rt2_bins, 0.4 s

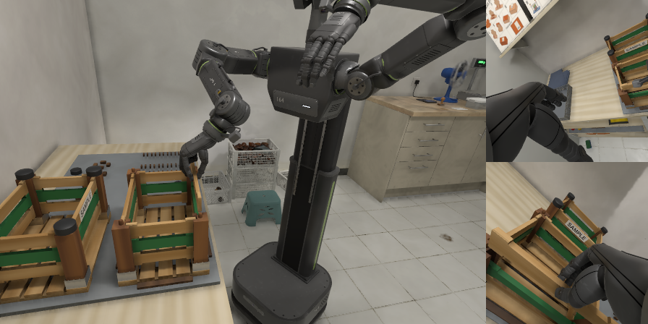R 594 36 220, 1 0 -100, 85 -53 0, 4, tips 13 28 104, 20 45 106, 5 45 105, -9 36 47, -18 35 43. L 491 289 499, 0 0 -100, -100 0 0, 81, tips 13 10 103, 18 -89 104, 3 -90 105, -11 -90 102, -24 -88 86. Base. Camera 978 571 570, -66 -62 -42, -71 71 7

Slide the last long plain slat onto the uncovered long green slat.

0 128 128 118 128 128 128 255 128 128 128 128 128 128 128 128 128 128 128 128 128 128 128 128 128 128 128 128 128 0 128 128 128 128 128 128 128 128 128 128 128 128 128 128 128 128 128 128
